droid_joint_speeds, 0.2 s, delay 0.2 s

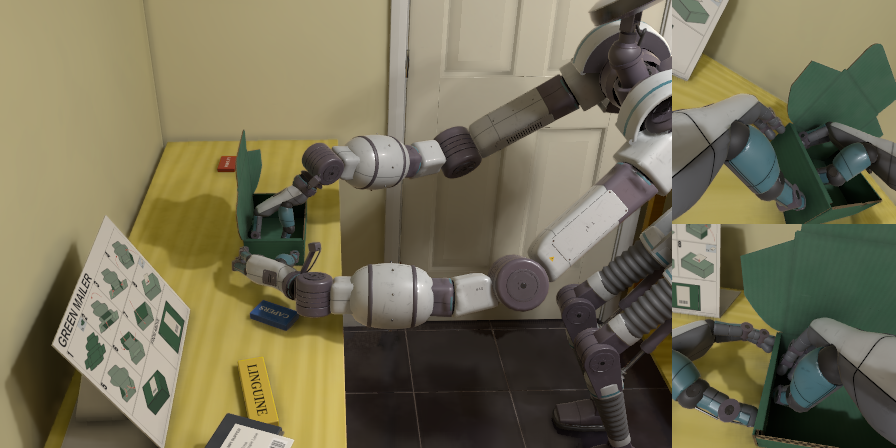R joints 85 3 -40 62 23 -63 53, 989 108 832, 7 41 -91, 99 -16 0, 20, tips 22 38 154, 31 77 155, 6 78 154. L joints 78 20 -21 49 102 -52 0, 991 154 847, 0 -96 -30, -100 1 -4, 101, tips 21 3 153, 30 -118 155, 6 -119 155. Torso joints 391. Base. Camera 834 1729 1902, 0 -85 -52, -100 1 -1

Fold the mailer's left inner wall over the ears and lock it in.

[0.01, 0.03, 0.01, 0.00, -0.04, -0.04, 0.04, 0.83, -0.005, 0.001, 0.002, 0.000, 0.000, 0.000, 0.000, 0.000, 0.000, 0.01, 0.02, 0.04, -0.05, 0.02, -0.02, -0.03, 0.21, -0.015, -0.018, 0.002, -0.011, 0.012, 0.005, 0.000, 0.011, 0.000, 0.000, 0.000, 0.000, 0.00]
